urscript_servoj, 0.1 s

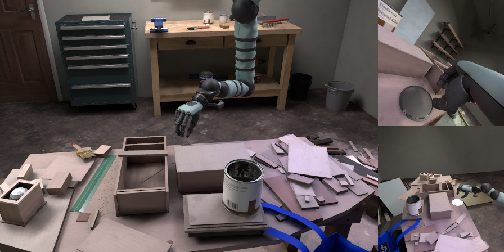R joints 28 -15 128 1 -48 -1, 405 -201 67, 42 -23 -88, 77 -42 48, 31, tips 15 24 124, 23 70 125, 5 70 125, -11 40 66, -27 38 59. Torso joints 227. Base. Camera 1453 -13 662, -87 -14 -47, -16 99 -1
servoj([0.4812, -0.2568, 2.2364, 0.0226, -0.8314, -0.0100])
rq_move(173)
set_thumb([0.015, 0.024, 0.124])
set_index([0.023, 0.070, 0.125])
set_middle([0.005, 0.070, 0.125])
set_ring([-0.011, 0.040, 0.066])
set_little([-0.027, 0.038, 0.059])
set_torso([0.227])
set_base([0.000, 0.000, 0.0000])

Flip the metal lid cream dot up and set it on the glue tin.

servoj([0.4125, -0.2190, 2.1200, 0.0844, -0.7330, -0.0302])
set_index([0.023, 0.070, 0.126])
